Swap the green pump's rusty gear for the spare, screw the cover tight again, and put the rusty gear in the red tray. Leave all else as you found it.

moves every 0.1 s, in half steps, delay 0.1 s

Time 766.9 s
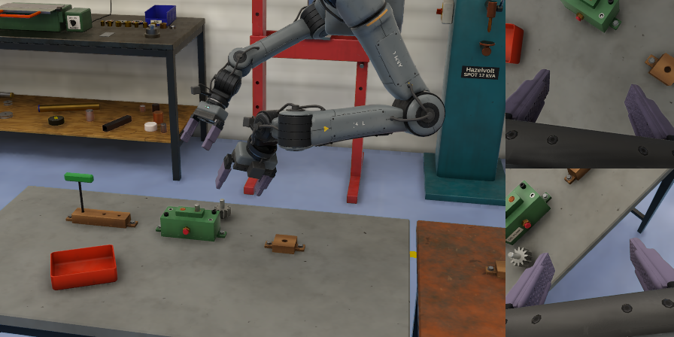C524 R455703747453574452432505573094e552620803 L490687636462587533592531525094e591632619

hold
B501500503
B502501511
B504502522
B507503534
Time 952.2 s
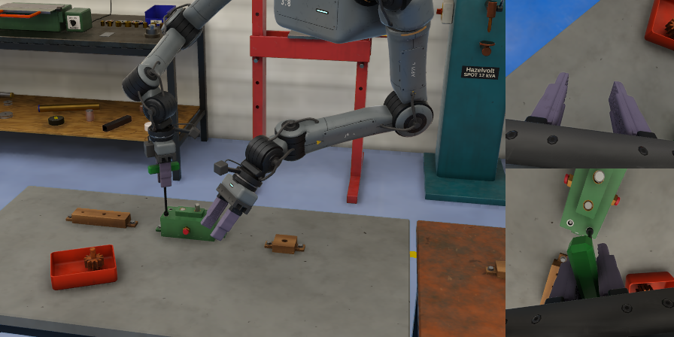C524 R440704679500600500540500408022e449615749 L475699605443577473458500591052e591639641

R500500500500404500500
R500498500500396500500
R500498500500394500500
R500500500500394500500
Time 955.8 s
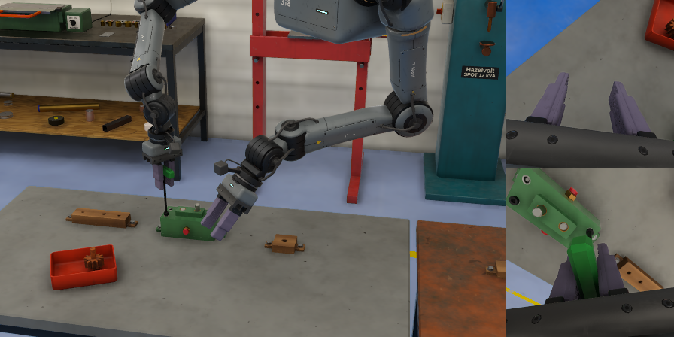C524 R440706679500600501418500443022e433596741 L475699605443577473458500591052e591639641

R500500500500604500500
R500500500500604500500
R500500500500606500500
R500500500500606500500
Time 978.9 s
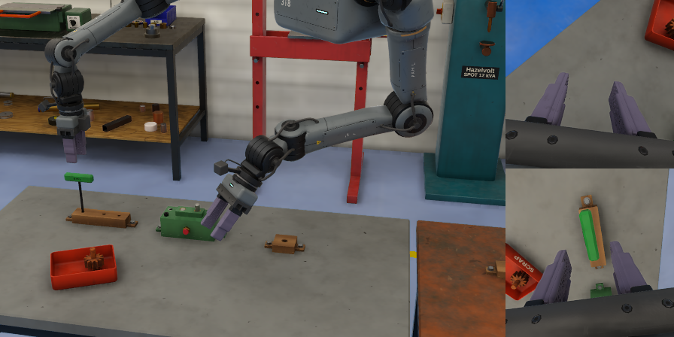C524 R377693699500600500520500598050e429590738 L475699605443577473458500591052e591639641

hold
R500500500
hold
hold
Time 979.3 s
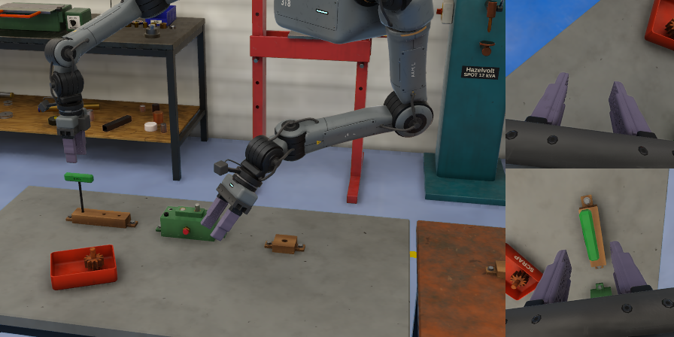C524 R377693699500600500520500598050e429590738 L475699605443577473458500591052e591639641

hold
hold
hold
hold
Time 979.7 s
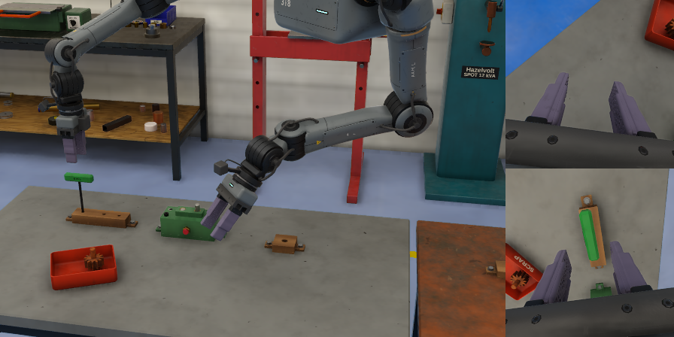C524 R377693699500600500520500598050e429590738 L475699605443577473458500591052e591639641

done
